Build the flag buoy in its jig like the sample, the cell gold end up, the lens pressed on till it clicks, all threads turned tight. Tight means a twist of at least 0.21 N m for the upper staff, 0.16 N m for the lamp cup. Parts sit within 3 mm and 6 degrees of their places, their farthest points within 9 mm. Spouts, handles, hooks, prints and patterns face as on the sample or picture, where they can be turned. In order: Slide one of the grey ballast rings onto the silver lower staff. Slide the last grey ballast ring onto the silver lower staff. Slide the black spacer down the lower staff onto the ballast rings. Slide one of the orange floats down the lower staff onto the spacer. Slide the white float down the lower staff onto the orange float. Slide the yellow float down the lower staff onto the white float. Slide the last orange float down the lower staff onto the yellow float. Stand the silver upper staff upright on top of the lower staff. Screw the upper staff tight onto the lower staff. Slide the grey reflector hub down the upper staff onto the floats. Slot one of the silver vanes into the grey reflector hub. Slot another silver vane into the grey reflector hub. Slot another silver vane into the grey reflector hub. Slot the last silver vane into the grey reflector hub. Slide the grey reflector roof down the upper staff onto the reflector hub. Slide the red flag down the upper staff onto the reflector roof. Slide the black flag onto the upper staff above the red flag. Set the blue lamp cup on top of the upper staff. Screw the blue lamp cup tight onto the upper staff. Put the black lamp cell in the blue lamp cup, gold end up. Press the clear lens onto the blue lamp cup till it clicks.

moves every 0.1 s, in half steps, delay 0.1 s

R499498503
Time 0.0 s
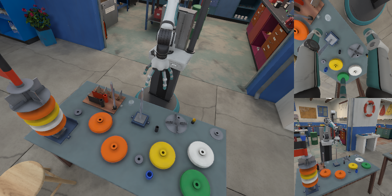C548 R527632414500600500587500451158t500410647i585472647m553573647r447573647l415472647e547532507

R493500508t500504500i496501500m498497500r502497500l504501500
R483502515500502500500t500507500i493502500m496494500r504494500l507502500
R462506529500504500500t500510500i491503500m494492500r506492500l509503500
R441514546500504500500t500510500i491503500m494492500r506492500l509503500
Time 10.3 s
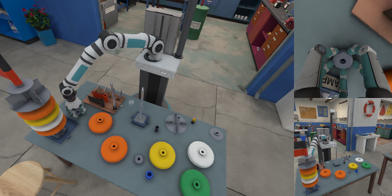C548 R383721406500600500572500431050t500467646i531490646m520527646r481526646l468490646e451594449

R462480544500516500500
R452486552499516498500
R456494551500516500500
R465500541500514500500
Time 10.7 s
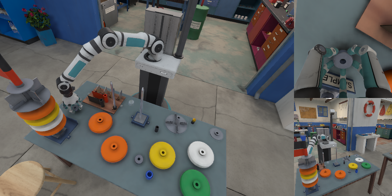C548 R375717415500600500565500424050t500467646i531490646m520527646r481526646l468490646e447595455

R475500528500510500500t500507497i491504496r505492497l511502496
R487500516
R494498511501502502500
R498496505501502502500
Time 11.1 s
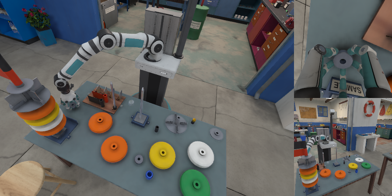C548 R370718420500600500560500420050t500467646i531490646m520527646r481526646l468489646e445597457

hold
R501496502
hold
hold
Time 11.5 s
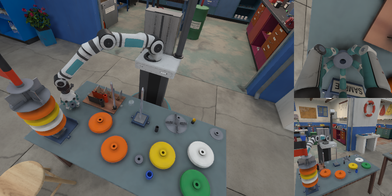C548 R369718421500600500559500419050t500467646i531490646m519527646r481526646l468489646e445597457

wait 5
R504502500
R504508500
R504510500
R502506499498500501500
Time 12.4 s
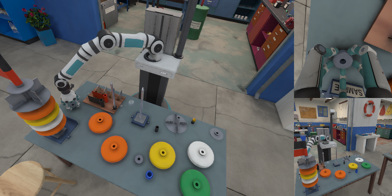C548 R370720421500600500559500419050t500467646i531490646m519527646r481526646l468489646e445598457

R502502499
R501500502
Ri491503497r506493497l511503496
hold
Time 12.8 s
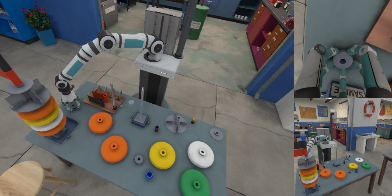C548 R370721421500600500559500419050t500467646i531490646m519527646r481526646l468489646e445599457

hold
R503496501t500505498i493502498m496493498r505495498l508502497
Rt500502499i498501499m499498499r502498499l503501499
Rt500499500i501500500m500501500r499500500l499500500
Rr499500500
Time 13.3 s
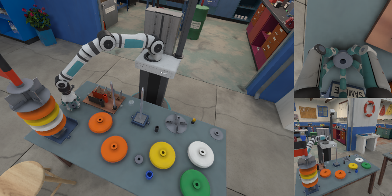C548 R370721421500600500559500419052t500466646i532489646m520528646r481527646l468490646e445599457

R502486499t500499500m500501500r499501500
R503474501t500499500i501500500l499499500
R503464501t500497500i503499500m502502500r498503500l497499500
R503462501t500494500i506498500m504505500r496506500l494498500
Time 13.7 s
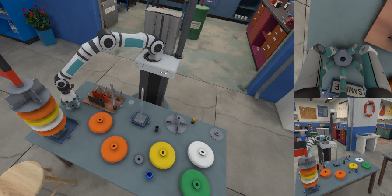C548 R370718421500600500559500419055t500464646i533489646m520529646r479528646l466489646e445597457

R500468500i506498500l494498500
R503480501t500496500
R503490501
R503494501m501501500
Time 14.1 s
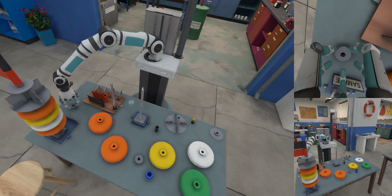C548 R370713421500600499559500419067t500458646i539487646m524533646r476533646l460487646e446593458

hold
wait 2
Rt500497501i504498502m502502501r498503501l496499501
Rt500486504i519494504m508511504r491512504l482494503
Rt500469504i545486500m518525504r482525504l456486500
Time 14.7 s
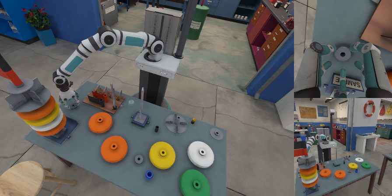C548 R370713421500600500559500419072t500456647i542486647m526536647r474535647l458486647e446593458

Rt500463500i556482489m523532499r478531500l444482490
Rt500469496i546485484m520527496r481527496l453485484
Rt500482496
Ri513496491m505507498l487496491
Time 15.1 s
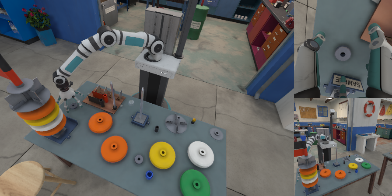C548 R370713421500600500559500419154t500415648i601467639m550569648r451569648l400467639e446593458

Ri509497492l491497492
Rr499501500l493498494
R498494505t500509500m498497500r502497500
R491488515499500498500t500513500i502499498m496494500r504494500
